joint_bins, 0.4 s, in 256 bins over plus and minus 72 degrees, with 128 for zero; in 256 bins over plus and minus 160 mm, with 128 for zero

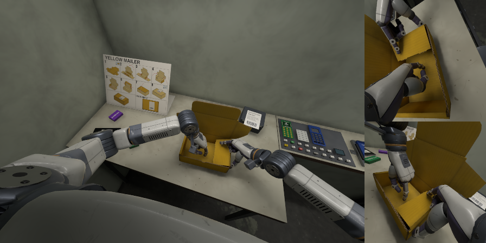R joints 29 50 -61 112 49 -33 29, 453 -83 925, -7 39 -92, 84 52 16, 69, tips 15 -10 123, 15 105 124, 6 44 74, -10 40 66, -22 39 59. L joints 37 28 -61 103 48 -81 -8, 432 72 894, -14 33 -93, -36 86 36, 0, tips 32 -78 94, 29 -115 119, 5 -40 64, -10 -38 59, -22 -37 54. Torso joints 828. Head 18 52. Camera 119 22 1533, 59 19 -79, 31 -95 0

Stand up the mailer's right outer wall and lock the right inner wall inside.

127 128 128 129 127 128 128 174 128 128 128 129 127 128 128 128 128 128 128 128 128 128 128 123 138 136 137 139 145 114 1 128 128 128 128 131 129 128 128 128 128 128 128 128 128 128 128 128 128
